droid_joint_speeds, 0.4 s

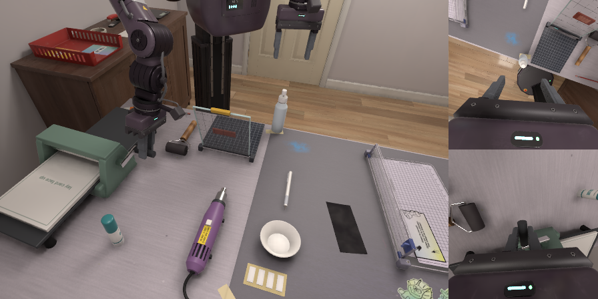R joints -39 127 7 104 -51 5 85, 448 -476 83, 9 -23 -97, 64 -73 23, 19. L joints 132 6 -113 94 -69 40 147, 448 -25 271, 0 0 -100, -50 -87 0, 77. Torso joints 689. Camera 995 -544 564, -64 36 -67, 47 88 2

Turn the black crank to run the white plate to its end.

[-0.56, 0.06, 0.15, -0.36, 0.29, -0.02, -0.04, 0.86, 0.00, 0.00, 0.00, 0.00, 0.00, 0.00, 0.00, 0.30, 0.000]
